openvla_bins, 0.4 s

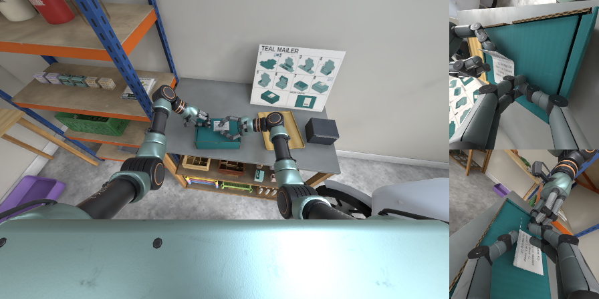R -9 -98 729, -93 4 37, -12 -98 -18, 16, tips 0 -17 145, 12 16 146, -12 16 146. L -86 -122 770, 65 36 67, -76 34 55, 0, tips 0 -1 142, 12 -6 146, -12 -6 147. Base. Head 0 60. Camera 687, 0 -50 -87

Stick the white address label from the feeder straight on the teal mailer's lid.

128 128 128 128 128 128 32 128 128 128 128 128 128 128 128 128 130 127 122 128 128 128 0 128 128 128 128 128 128 128 128 128 128 128 128 128 128
